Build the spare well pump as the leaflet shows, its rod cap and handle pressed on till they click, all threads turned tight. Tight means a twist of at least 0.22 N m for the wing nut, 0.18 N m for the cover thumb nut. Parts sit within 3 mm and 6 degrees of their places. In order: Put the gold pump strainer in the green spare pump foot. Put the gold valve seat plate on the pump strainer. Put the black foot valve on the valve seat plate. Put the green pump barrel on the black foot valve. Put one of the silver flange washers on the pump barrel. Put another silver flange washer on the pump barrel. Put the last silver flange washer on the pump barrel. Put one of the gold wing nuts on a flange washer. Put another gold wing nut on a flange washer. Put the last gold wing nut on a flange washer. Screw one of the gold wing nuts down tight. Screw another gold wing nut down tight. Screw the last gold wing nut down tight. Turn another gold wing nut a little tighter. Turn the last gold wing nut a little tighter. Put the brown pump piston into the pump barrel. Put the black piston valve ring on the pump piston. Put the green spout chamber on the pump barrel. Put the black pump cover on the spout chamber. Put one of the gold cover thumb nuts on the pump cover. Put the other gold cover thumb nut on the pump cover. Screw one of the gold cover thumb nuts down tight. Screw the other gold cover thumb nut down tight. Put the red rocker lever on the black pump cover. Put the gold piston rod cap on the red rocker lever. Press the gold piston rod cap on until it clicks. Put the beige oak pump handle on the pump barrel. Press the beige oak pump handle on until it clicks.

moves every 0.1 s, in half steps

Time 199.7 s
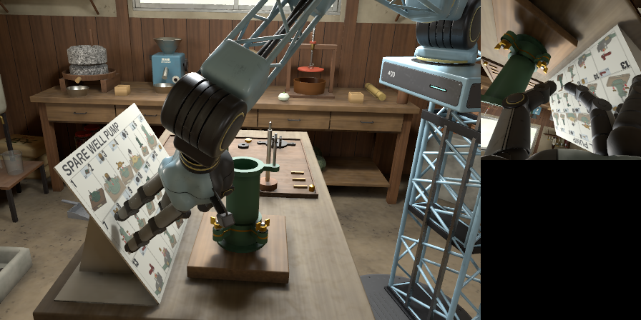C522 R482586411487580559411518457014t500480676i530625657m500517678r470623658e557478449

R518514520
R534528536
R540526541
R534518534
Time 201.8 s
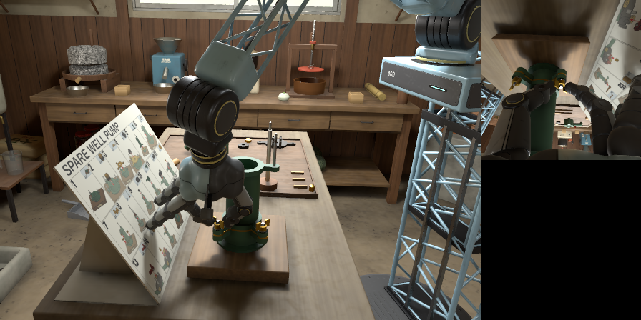C522 R492598423506592540401501512015t500480676i530625657m500518678r470623658e552466460

Rt500501500
Rt500501500
Rm500499500
hold
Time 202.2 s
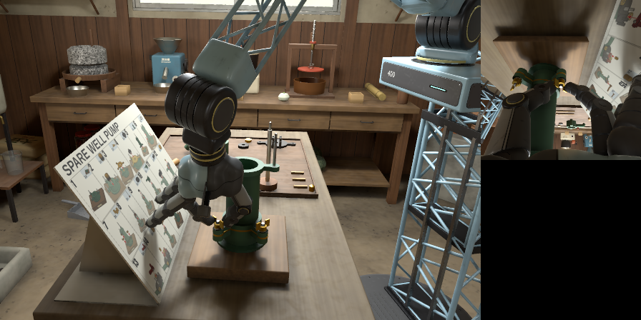C522 R492598423507592539401501513015t500480676i530625657m500518678r470623658e551465461

Rt500501500
Rt500504499i500499501m500493498r500501499
Rt500512495i500495505m500481492r500498501
R500500502500502500500t500516493i500493506m500475488r500494505
R500500502498520502500t500512495i500492507m500481492r500491507
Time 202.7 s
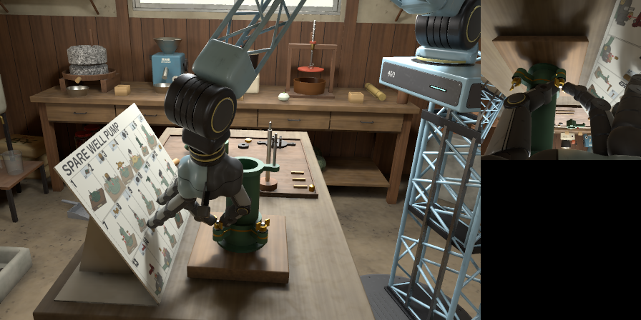C522 R491598423507592539401501514005t500484674i530620661m500512676r470618663e551465461

R500500502496540504500t500507498i500490508m500489496r500492506
R500502502498550502500i500493505m500493498
R498502502500552500500t500507498m500491497
R498502502500554500500t500508497m500489496
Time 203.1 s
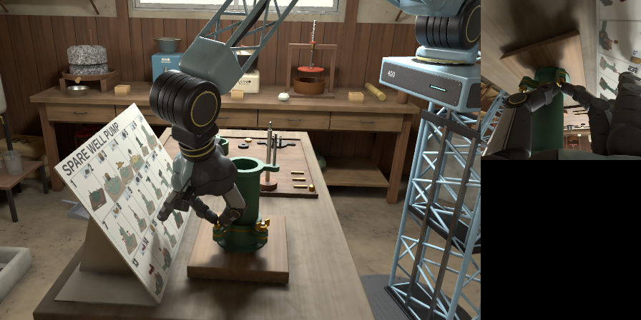C522 R491598423517593534411500546001t500486674i530610669m500510675r470608670e549467463

R498502504500554500500t500509497i500497502m500488496
R498502504500552498500t500508497i500496502r500501499
R498504502502548496500t500506498i500496502m500492498
R498504502500530496500t500503499i500496502m500496499r500501499
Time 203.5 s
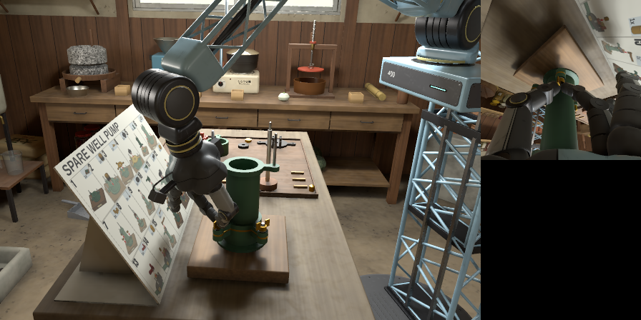C522 R491598423529592526435500576000t500487674i530605671m500510676r470605672e546470465

R498504502500512498500t500501500i500495503m500498500
Rt500500499i500496502m500500501r500506496
Rt500499500i500500499m500502501r500509494
R500504500498494500500i500502498r500506496
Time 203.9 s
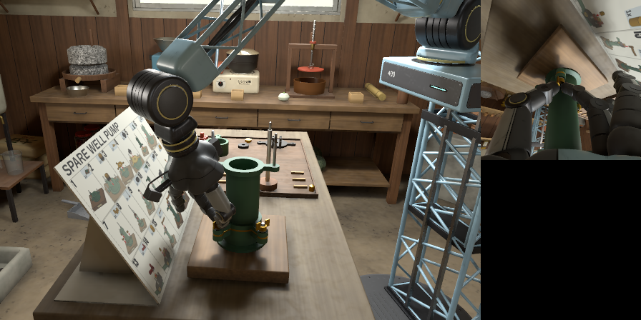C522 R491597423531592524439500579002t500485675i530601673m500510676r470606672e545471466

R502504498498472502500t500501500i500502499m500501500r500501500
R502502496498452504500t500501500i500500501m500500499r500496502
R501488494498462502500t500500501m500500499
R497474494t500499500m500499500
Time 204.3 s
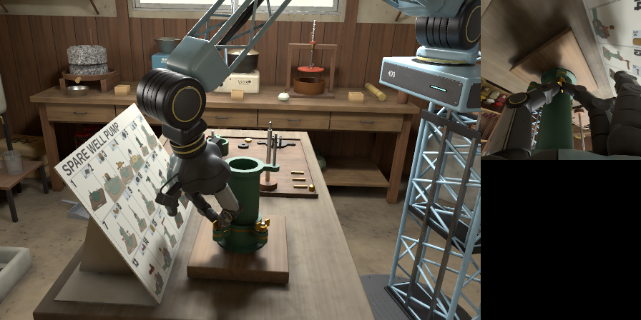C522 R491597422524593529422500562004t500485675i530603673m500512676r470603673e548468464

R491468491498492500500t500498500m500500501
R492468483498488500500t500494500i500510494m500506501r500510494
R494474479494472497500t500491501i500513491m500510501r500515490
R498482480490456497500t500488501i500515489m500513501r500513491e501484506
